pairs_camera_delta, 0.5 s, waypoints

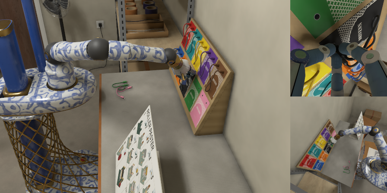R 230 -119 1539, 49 26 83, -83 -16 54, 8, tips 0 -14 147, 10 3 148, -11 2 148. Base. Camera 963, -1 -82 -57

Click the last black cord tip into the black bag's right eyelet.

position x=+4 y=+1 z=+0 grip=-8 thumb thumb_x=+0 thumb_y=+1 thumb_z=+0 index index_x=-12 index_y=-2 index_z=-5 middle middle_x=+13 middle_y=-2 middle_z=-5 | base forward=+0 left=+0 turn_left=+0.0
